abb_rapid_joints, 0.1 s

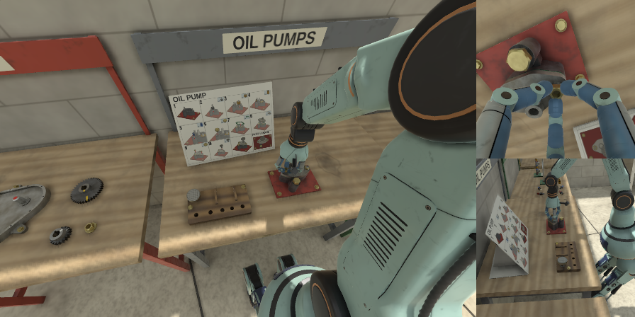R joints 13 8 123 3 40 -48, 356 -84 90, 0 0 -100, 84 55 0, 13, tips 0 -13 147, 12 8 147, -13 8 146. Torso joints 243. Base. Camera 46 191 633, 59 -16 -79, -25 -97 0
MoveAbsJ [12.9,8.3,122.8,3.1,40.0,-48.3], vmax, fine, tool0;
g_MoveTo 12.6;
Set_thumb [0.0,-13.1,146.6];
Set_index [12.5,7.9,146.5];
Set_middle [-13.2,7.5,146.4];
Set_torso [242.8];
Set_base [0.0,0.0,0.0];

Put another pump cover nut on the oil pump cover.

MoveAbsJ [12.8,8.7,123.0,3.1,39.3,-48.3], vmax, fine, tool0;
g_MoveTo 0.0;
Set_thumb [0.0,-8.0,144.4];
Set_index [5.8,3.6,143.3];
Set_middle [-6.8,4.0,143.1];
